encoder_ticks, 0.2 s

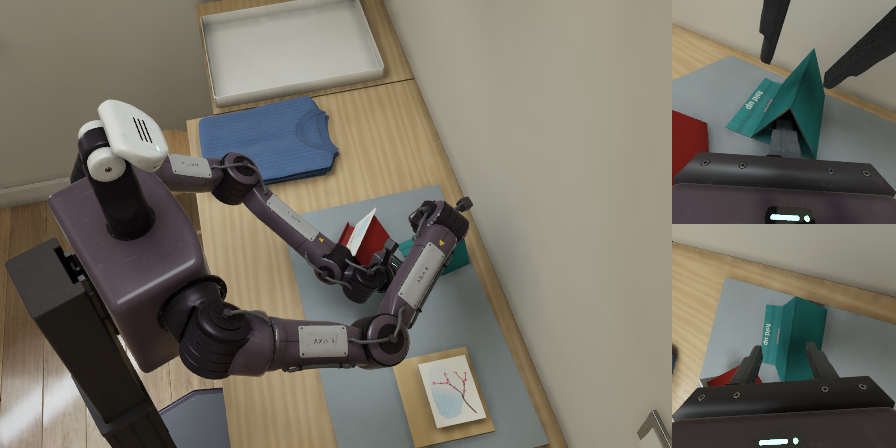R joints 59 21 -54 62 -66 -30 -75, 659 -81 101, 34 28 -90, 7 -96 -28, 60. L joints 56 -2 -106 58 9 -66 -78, 627 -73 24, 88 10 -47, 12 -99 1, 0. Torso joints 764. Base. Camera -68 -856 1544, 31 52 -79, 83 -56 -4
2720,2288,1439,2751,1292,1712,1199,60,2686,2030,843,2707,2150,1293,1162,0,764,0,0,2048

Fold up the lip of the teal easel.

2761,2213,1414,2701,1262,1641,1276,23,2676,2030,853,2695,2137,1305,1161,0,763,0,0,2048
